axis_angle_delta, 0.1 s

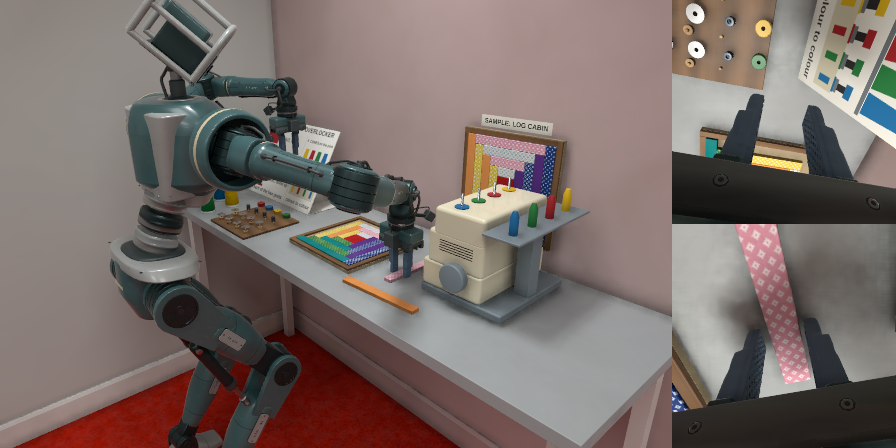R 390 -401 17, 1 0 -100, 0 -100 0, 34. L 439 157 217, 0 -1 -100, 100 -2 0, 34. Base. Camera -465 -1231 610, 57 73 -36, 78 -63 -3

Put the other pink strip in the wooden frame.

right position: 0.0 0.0 0.0; gripper: 0.2
base: 0.0 0.0 0.0
